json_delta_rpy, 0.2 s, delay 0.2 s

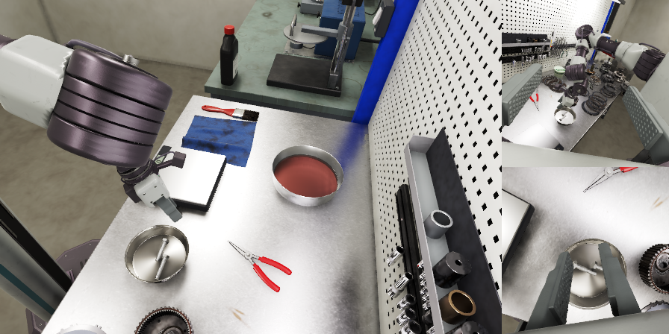R 340 -377 137, 30 -26 -92, -6 -97 25, 32. L 397 42 586, -21 -98 -7, -98 20 7, 104. Camera 246 -793 726, 39 56 -73, 84 -53 5

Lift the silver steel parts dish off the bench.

{"right": {"position": {"x": -11.3, "y": 15.9, "z": -7.4}, "rotation": {"roll": -0.7, "pitch": 2.1, "yaw": -1.5}}, "left": {"position": {"x": -0.2, "y": 1.2, "z": 0.0}}}
